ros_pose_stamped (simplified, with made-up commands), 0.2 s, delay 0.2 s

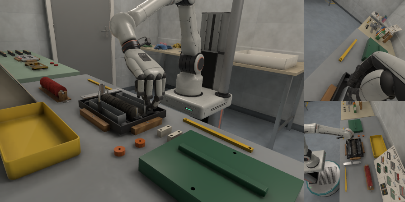R 545 188 875, 0 0 -100, -1 100 0, 1, tips 22 55 177, 34 77 178, 9 77 178, -14 57 94, -30 56 84. Camera 1016 686 1145, -65 -67 -35, -73 68 4
pose: {position: {x: 0.5450, y: 0.1883, z: 0.8751}, orientation: {x: -0.004, y: 1.000, z: 0.002, w: 0.001}}
gripper: {position: 0.0007}
thumb: {thumb_x: 0.0215, thumb_y: 0.0550, thumb_z: 0.1772}
index: {index_x: 0.0337, index_y: 0.0771, index_z: 0.1782}
middle: {middle_x: 0.0089, middle_y: 0.0768, middle_z: 0.1780}
ring: {ring_x: -0.0141, ring_y: 0.0573, ring_z: 0.0940}
little: {little_x: -0.0304, little_y: 0.0558, little_z: 0.0845}

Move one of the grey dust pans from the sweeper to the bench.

pose: {position: {x: 0.5448, y: 0.1886, z: 0.9184}, orientation: {x: -0.004, y: 1.000, z: 0.002, w: 0.001}}
gripper: {position: 0.0000}
thumb: {thumb_x: 0.0255, thumb_y: 0.0947, thumb_z: 0.1594}
index: {index_x: 0.0294, index_y: 0.0586, index_z: 0.1707}
middle: {middle_x: 0.0077, middle_y: 0.0620, middle_z: 0.1692}
ring: {ring_x: -0.0140, ring_y: 0.0573, ring_z: 0.0874}
little: {little_x: -0.0290, little_y: 0.0569, little_z: 0.0783}
